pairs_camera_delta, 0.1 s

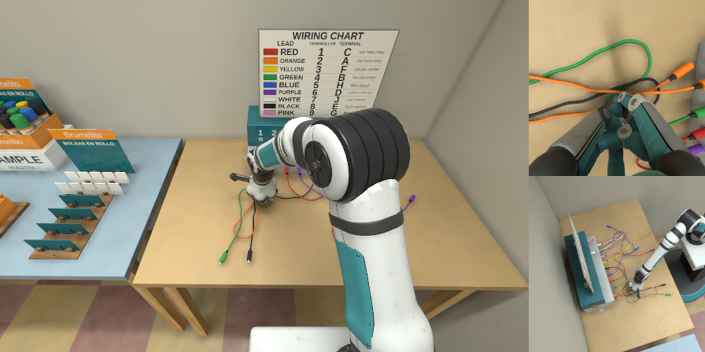R -10 88 905, -2 54 84, 93 -30 21, 12, tips 0 25 105, 8 -7 147, 4 7 147, 4 -9 126, 23 9 79. Base. Head 0 45. Camera 1557, 0 -71 -71

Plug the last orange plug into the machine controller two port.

position x=+0 y=+0 z=-1 rotation rx=-0.2 ry=+0.0 rz=+0.0 grip=+8 thumb thumb_x=+0 thumb_y=+3 thumb_z=-7 index index_x=-2 index_y=+11 index_z=-4 middle middle_x=+4 middle_y=-10 middle_z=-4 ring ring_x=+7 ring_y=-6 ring_z=-12 little little_x=-3 little_y=-2 little_z=+13 | base forward=+0 left=+0 turn_left=+0.0
